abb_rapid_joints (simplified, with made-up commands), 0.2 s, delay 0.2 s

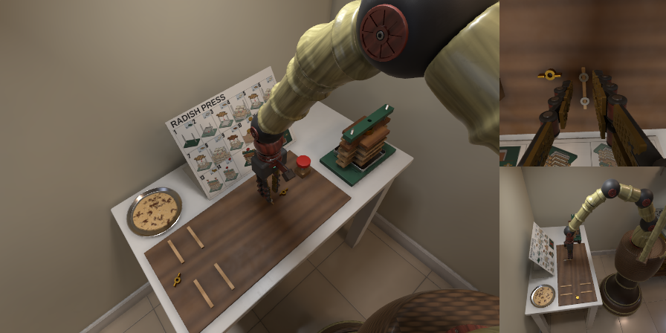R joints -33 29 35 83 0 32 -6, 526 327 74, 0 1 -100, -62 78 0, 28. Torso joints 255. Camera 47 335 801, 62 6 -78, -1 -100 -8
MoveAbsJ [-33.3,29.3,35.2,83.0,0.4,32.0,-5.6], v10, fine, tool0;
g_MoveTo 27.6;
Set_torso [255.3];

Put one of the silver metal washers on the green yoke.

MoveAbsJ [-33.3,30.2,35.4,82.4,0.2,31.5,-5.4], v40, fine, tool0;
